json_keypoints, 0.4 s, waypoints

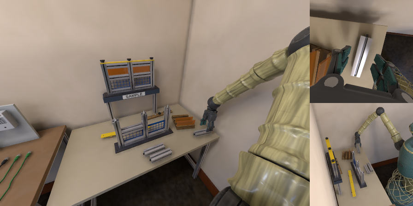R 461 -740 80, 0 1 -100, -96 30 0, 67. Base. Head -31 30. Camera 128 -48 678, 74 -44 -50, -51 -86 0
{"arm": {"points": [461.2, -741.3, 200.2, 502.5, -753.0, 80.0, 419.5, -727.2, 80.4]}, "base": [0.0, 0.0, 0.000], "head": [-0.540, 0.523]}

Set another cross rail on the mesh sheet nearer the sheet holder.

{"arm": {"points": [461.3, -740.3, 201.1, 501.2, -752.0, 81.0, 421.0, -727.1, 81.2]}, "base": [0.0, 0.1, 0.000]}
